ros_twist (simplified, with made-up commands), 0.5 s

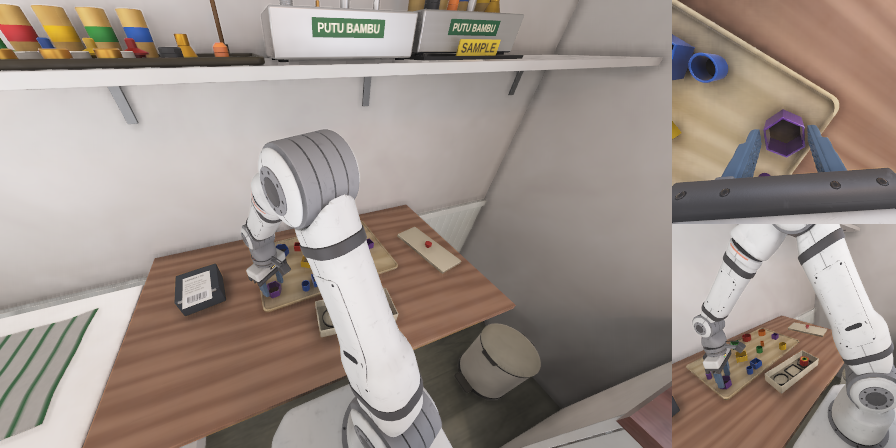R 493 161 38, 0 0 -100, -60 80 0, 52. Base. Camera 5 121 645, 74 -27 -62, -34 -94 0

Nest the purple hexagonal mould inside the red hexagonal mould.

twist: {linear: {x: 0.001, y: 0.000, z: -0.008}, angular: {x: 0.00, y: 0.00, z: 0.00}}
gripper: {position: 0.046}
cmd_vel: {linear: {x: 0.000, y: 0.000}, angular: {z: 0.000}}
